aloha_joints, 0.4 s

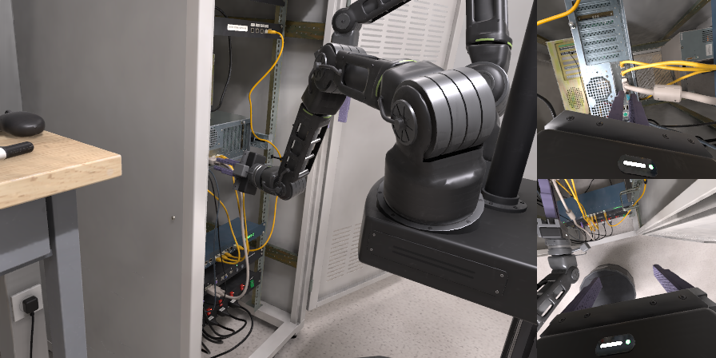R joints 4 6 -4 117 -23 57 5, 428 -299 889, 0 0 -100, 0 -100 0, 110. L joints -41 91 -19 81 32 -66 60, 688 -126 733, 98 -17 -7, 0 39 -92, 13. Torso joints 477. Camera -51 819 1111, 49 -81 -33, -84 -54 8
[-0.720, 1.596, -0.334, 1.408, 0.555, -1.152, 1.046, 0.12, 0.071, 0.104, -0.069, 2.034, -0.408, 0.994, 0.084, 1.00, 0.477]

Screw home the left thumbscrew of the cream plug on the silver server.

[-0.523, 1.574, -0.125, 1.384, 0.381, -1.232, 1.700, 0.12, 0.071, 0.102, -0.069, 2.033, -0.408, 0.996, 0.083, 1.00, 0.476]
